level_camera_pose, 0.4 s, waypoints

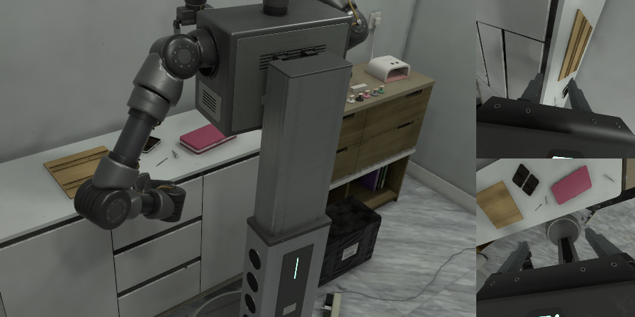R -103 614 1624, 0 100 0, 86 0 51, 110. L -272 996 1322, -50 53 68, -32 -85 43, 50. Base. Camera 1828, 3 54 84, 100 -6 0
R474653656500600500586500551110 L432749580450553568468415543050 B500500500

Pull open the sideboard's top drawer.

L428770586450553568468415542050
